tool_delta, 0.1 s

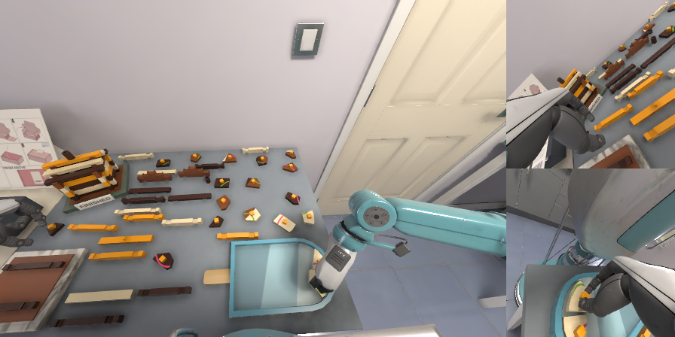R 171 497 91, 0 100 0, -71 0 -70, 3, tips 15 33 125, 16 58 126, 7 44 69. L -529 399 171, 0 100 0, 15 0 -99, 18, tips 15 -24 124, 16 -69 125, 6 -44 75. Base. Head -4 46. Camera 551, 0 72 69, 100 0 0

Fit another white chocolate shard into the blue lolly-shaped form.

R502499506500500500497t501504499i501495498m500500500 Lt500499500i500500500m500500500 B500500500
